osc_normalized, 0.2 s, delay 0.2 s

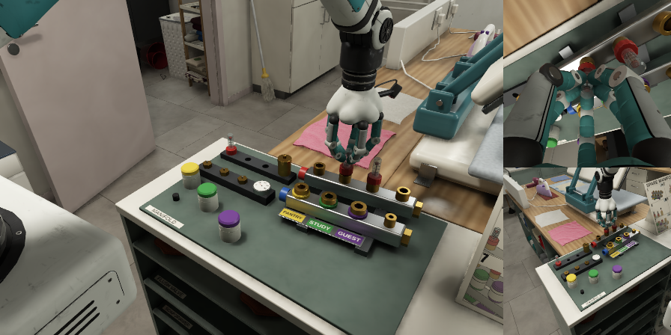R 688 -130 124, 0 0 -100, -100 -8 0, 13, tips 0 -15 145, 14 -5 146, 9 12 146, -9 12 146, -14 -5 145. Base. Camera 40 -318 538, 69 46 -56, 53 -85 -3

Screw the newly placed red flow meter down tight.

[-0.007, -0.001, 0.003, 0.000, 0.001, 0.471, 0.73, 0.000, 0.000, 0.008, 0.010, -0.003, 0.006, 0.006, 0.007, 0.007, -0.001, 0.004, 0.006, 0.000, 0.000, 0.000, 0.000, 0.000, 0.000]
